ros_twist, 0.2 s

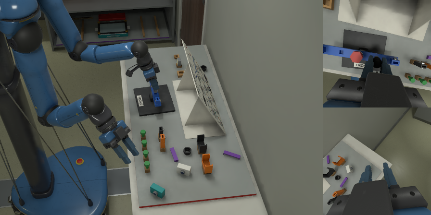R 390 -504 299, 50 -46 -73, -68 -73 0, 33. L 534 17 166, 30 1 -95, 5 -100 0, 22. Base. Camera 387 -1350 1348, 9 71 -70, 99 -12 0

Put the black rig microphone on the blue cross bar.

right_twist: {linear: {x: 0.000, y: 0.000, z: 0.000}, angular: {x: 0.00, y: 0.00, z: 0.00}}
right_gripper: {position: 0.033}
left_twist: {linear: {x: 0.009, y: 0.004, z: -0.005}, angular: {x: 0.00, y: 0.00, z: 0.00}}
left_gripper: {position: 0.012}
cmd_vel: {linear: {x: 0.000, y: 0.000}, angular: {z: 0.00}}
